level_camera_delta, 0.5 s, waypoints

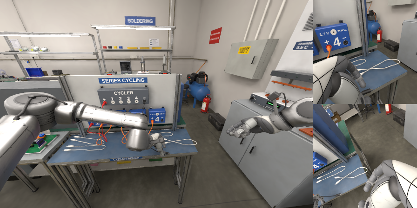R 312 313 348, -81 58 -2, 34 50 79, 10, tips 17 32 122, 18 70 124, 7 47 81, -11 43 71. L 44 476 401, 47 88 -4, -8 0 -100, 10, tips 17 -32 123, 18 -70 124, 7 -47 80, -11 -43 71. Base. Camera 1340, 0 44 90, 100 0 0

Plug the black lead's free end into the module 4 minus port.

R500500500500500500499t500500500i500500500m500501500r500500500 L492557535500500500499t500500500i500500500m500499499r500500499 B500500500
